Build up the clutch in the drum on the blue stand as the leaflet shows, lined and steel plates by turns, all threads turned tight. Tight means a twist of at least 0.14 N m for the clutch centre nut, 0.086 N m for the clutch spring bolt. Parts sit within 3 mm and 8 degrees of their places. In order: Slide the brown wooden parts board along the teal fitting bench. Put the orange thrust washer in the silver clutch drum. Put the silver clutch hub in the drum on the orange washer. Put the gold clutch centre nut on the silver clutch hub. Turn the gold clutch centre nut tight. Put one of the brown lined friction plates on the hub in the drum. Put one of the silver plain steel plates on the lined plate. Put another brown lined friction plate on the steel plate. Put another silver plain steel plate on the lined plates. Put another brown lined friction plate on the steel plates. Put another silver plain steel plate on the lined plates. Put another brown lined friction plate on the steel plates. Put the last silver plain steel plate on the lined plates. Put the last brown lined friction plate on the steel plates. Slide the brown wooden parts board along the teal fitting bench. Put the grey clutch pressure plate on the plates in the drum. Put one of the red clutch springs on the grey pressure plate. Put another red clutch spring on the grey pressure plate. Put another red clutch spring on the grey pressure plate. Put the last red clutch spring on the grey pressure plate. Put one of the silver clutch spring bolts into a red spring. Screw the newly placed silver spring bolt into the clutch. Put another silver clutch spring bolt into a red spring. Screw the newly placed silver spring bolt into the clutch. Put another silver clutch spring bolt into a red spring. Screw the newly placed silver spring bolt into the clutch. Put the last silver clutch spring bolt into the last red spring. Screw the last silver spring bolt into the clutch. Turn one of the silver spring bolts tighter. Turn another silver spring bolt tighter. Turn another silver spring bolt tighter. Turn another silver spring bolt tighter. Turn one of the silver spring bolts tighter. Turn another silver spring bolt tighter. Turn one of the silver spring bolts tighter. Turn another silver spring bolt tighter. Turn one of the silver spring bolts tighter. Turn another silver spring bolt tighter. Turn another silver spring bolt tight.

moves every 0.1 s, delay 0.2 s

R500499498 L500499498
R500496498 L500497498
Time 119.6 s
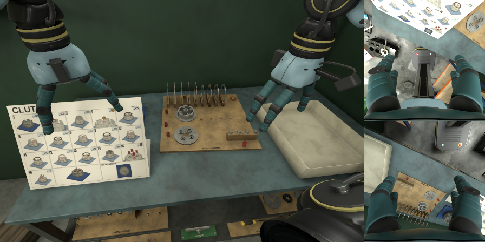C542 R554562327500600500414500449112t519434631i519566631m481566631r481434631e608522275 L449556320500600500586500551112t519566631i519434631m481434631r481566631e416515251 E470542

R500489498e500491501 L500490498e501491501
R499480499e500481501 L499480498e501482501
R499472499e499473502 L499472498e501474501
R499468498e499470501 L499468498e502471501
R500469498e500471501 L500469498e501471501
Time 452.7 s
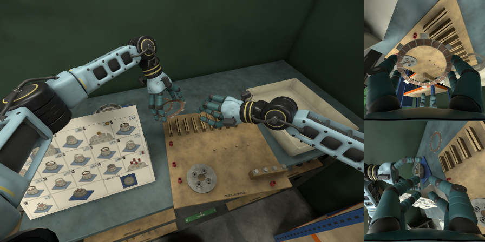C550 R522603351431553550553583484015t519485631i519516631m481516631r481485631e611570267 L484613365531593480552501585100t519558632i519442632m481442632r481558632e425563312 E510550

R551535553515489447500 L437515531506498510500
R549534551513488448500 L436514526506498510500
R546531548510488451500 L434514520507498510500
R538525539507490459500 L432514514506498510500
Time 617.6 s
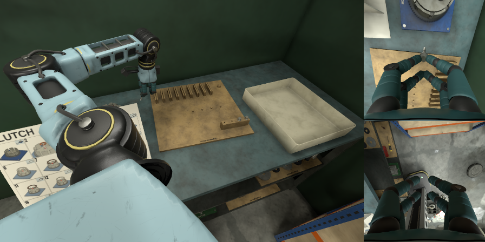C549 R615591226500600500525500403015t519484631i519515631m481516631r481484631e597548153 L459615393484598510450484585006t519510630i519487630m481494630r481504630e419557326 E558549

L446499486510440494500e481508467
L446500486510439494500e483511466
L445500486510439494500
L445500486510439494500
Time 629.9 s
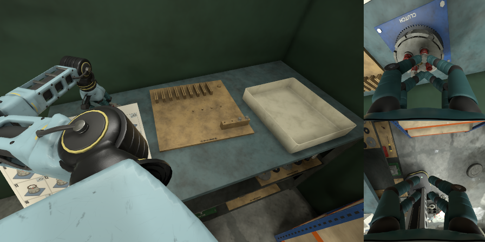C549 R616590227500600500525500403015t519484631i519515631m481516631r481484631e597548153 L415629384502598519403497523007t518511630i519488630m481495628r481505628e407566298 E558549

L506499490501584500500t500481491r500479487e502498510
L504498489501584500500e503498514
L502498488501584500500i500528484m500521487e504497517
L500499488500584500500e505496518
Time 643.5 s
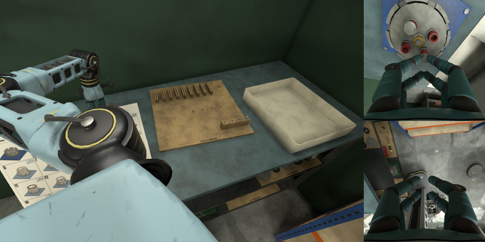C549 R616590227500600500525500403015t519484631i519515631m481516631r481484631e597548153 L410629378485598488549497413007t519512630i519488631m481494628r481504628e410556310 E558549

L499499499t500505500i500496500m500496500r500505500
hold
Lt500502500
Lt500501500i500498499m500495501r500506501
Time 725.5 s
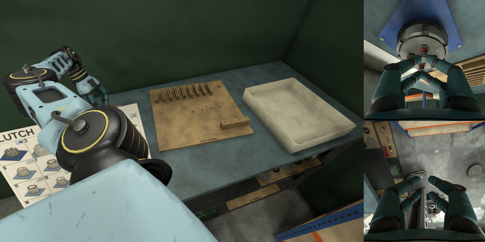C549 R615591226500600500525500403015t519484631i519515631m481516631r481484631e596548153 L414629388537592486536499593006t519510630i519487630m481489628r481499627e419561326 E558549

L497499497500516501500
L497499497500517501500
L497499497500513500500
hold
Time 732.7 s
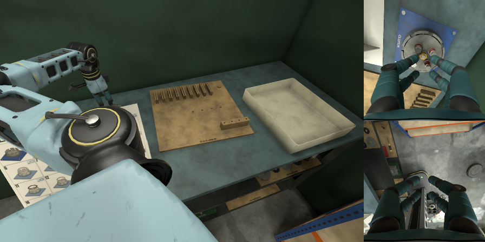C549 R616591227500600500525500403015t519484631i519515631m481516631r481484631e597548153 L417623386496600507432492573020t518518631i519482631m481482631r481518631e409552309 E558549

L505500498512459499500e495500487
L505500498513459498500e495501487
Re500501499 L504500499513459496500e496504487
L504500499514460495500e496504486
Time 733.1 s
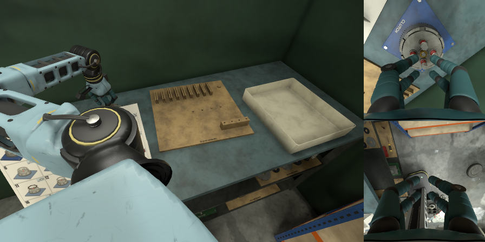C549 R616591227500600500525500403015t519484631i519515631m481516631r481484631e597548153 L419623386491598517408485535020t518518631i519482631m481482631r481518631e407552304 E558549

Re500501500 L504500499514460494500e497506487
L505500498515460493500e497508487
L505500498515461492500e497509486
L504503498515463492500e498512488
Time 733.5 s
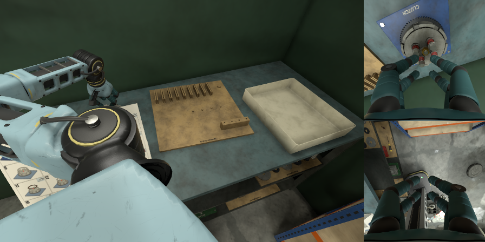C549 R616591227500600500525500403015t519484631i519515631m481516631r481484631e597549154 L420624387486595527402489486020t518518631i519482631m481482631r481518631e406554301 E558549

L503510498512471493500
L502517499508481496500
L501516499
L501511499502496499500
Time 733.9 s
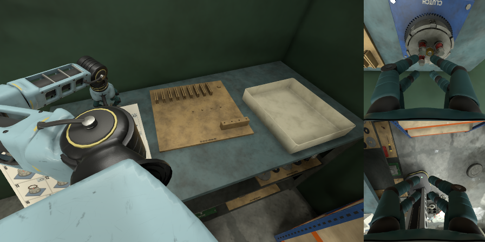C549 R616591227500600500525500403015t519484631i519515631m481516631r481484631e597549154 L421626387483592534409499458020t518518631i519482631m481482631r481518631e406557298 E558549

hold
hold
hold
hold
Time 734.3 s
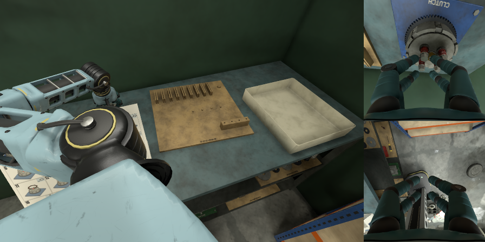C549 R616591227500600500525500403015t519484631i519515631m481516631r481484631e597549154 L421629387482592535411500455020t518518631i519482631m481482631r481518631e406558298 E558549

L499499499500499500500t500496500i500505500m500504500r500496500
hold
Li500505500
L500500499500503500500t500496500i500505500m500504500r500496500
L502500499500524500500t500496501i500504500m500504501r500496501e498479497
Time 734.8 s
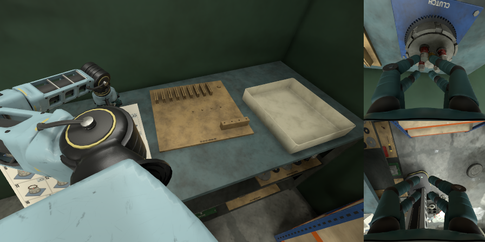C549 R616591227500600500525500403015t519484631i519515631m481516631r481484631e597549154 L421629387482592535411500454012t518515631i519486631m481486631r481515631e406558298 E558549

L504500499500547500500i500500499e500454501
L506499499500566500500t500496498i500508497m500505498r500495498e502446504
L505498499501574500500t500488494i500521490m500517491r500483491e502468504
L505498499502578499500t500483490i500529484m500524485r500476485e500501500
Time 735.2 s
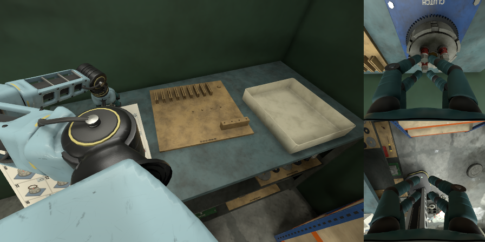C549 R616591227500600500525500403015t519484631i519515631m481516631r481484631e597549154 L423630386496593537401500490011t518513632i519486631m481489631r481511631e406549298 E558549

L505498499502579499500t500484492i500524487m500518489r500482489e499526503
L505498498502580499500t500484492i500526486m500518490r500482490e502536512
L506498497502581498500t500483492i500529484m500521488r500479488e506534523
L505498495501582498500t500483492i500530482m500522487r500478487e511527534
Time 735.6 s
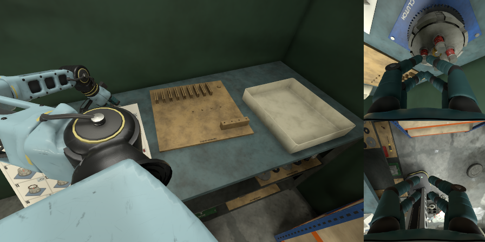C549 R616591227500600500525500403015t519484631i519515631m481516631r481484631e597549154 L425629386525593528425500566004t519510629i519489630m481495628r481505628e406551299 E558549

L505498494501582498500e515519542
L504498494501582499500i500528483m500521487r500479487e519510547
L504498493500581499500t500485493i500526485m500520488r500481488e522506547
L502498492500581500500t500486493i500524486m500518489r500482489
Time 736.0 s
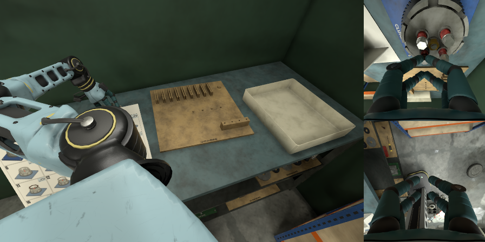C549 R616591227501600500525500403015t519484631i519515631m481516631r481484631e597549153 L426630383538592499502500600001t519509629i519491630m481495628r481505628e410558310 E558549

L501498492499581500500t499487494i500524487m500518490r500483490
L499498492499581500500i500523487m500517490
L498498492499581500500e519495528
L496498493499581500500t499487494i501523487
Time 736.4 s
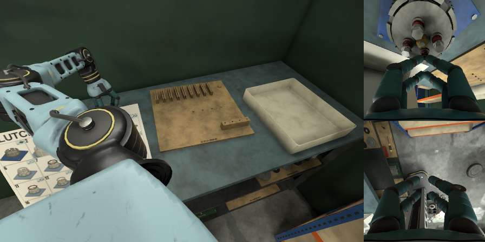C549 R616591226501600500525500403015t519484631i519515631m481516631r481484631e597549152 L425629380525593471577499564002t519509629i519491630m481495628r481505628e417557322 E558549

L495498493499581501500i501523487r500484491
L494498495498580501500i501523488m500516491
L494498496498575501500t499491496i501517491m500512493r500488493e499491498
L494498496498556501500t500497499i500506498m500504498r500496498e497494496
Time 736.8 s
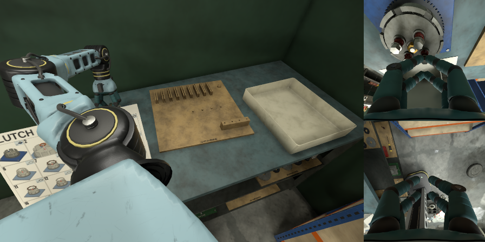C549 R616591226500600500525500403015t519484631i519515631m481516631r481484631e597549152 L422629380494593463599500484002t519509629i519491630m481495628r481505628e420554326 E558549

L495498495499535501500t500501500i500499500m500499500r500501500e496497495
Lt500503500i500498500m500497500r500503500e498499498
Lt500505500i500496499m500495500r500505500
Lt499507500i500494499m500492501r500508501
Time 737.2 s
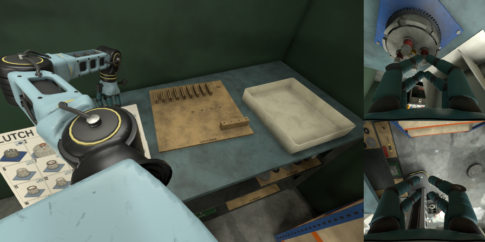C549 R615591226500600500525500403015t519484631i519515631m481516631r481484631e596549153 L421629380476592470579500439010t519512630i519487631m481492629r481508628e418553326 E558549

Lt499507501i500494499m500491502r500508502
Lt499506501r500507502
Lt500501501i500498500m500495501
L500499499500496500500m500497501r500503501
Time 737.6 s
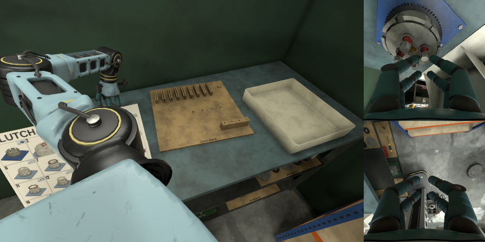C549 R615591227500600500525500403015t519484631i519515631m481516631r481484631e597549153 L420629380476592469578500438022t519519630i519481630m481485630r481515630e419553326 E558549

L502499498500478500500i500501501
L503499497500456500500e505508505
L506500497500439500500
L506500498500430500500
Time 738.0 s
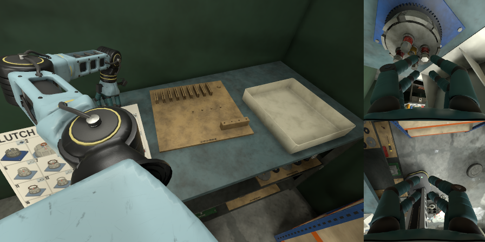C549 R615591227500600500525500403015t519484631i519515631m481516631r481484631e597549153 L421629380482592466588500453021t519519631i519481631m481482631r481518631e419554327 E558549

L507500499500427500500r500501500
L507499500500426500500e492509488
L506499501500426500500
L505499502500425499500
